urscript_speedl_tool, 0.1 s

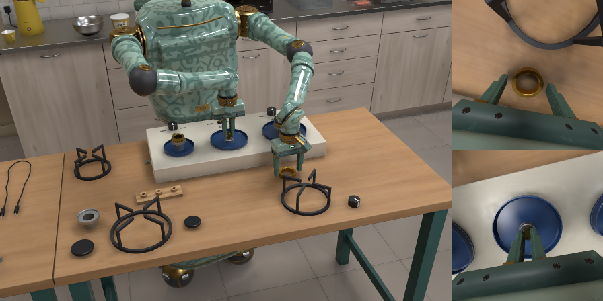R -23 853 1474, -1 100 0, -97 -1 -26, 13. L 176 921 1332, -1 100 0, -94 -1 -33, 74. Base. Camera 947, -2 53 85, 100 4 0

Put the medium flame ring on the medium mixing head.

speedl(in_tool([-0.001, -0.001, 0.013, 0.00, 0.00, 0.00]), a=5) # right
rq_move(254) # right
speedl(in_tool([-0.004, -0.008, 0.006, 0.00, 0.00, 0.00]), a=5) # left
rq_move(83) # left
set_base([0.000, 0.000, 0.00])
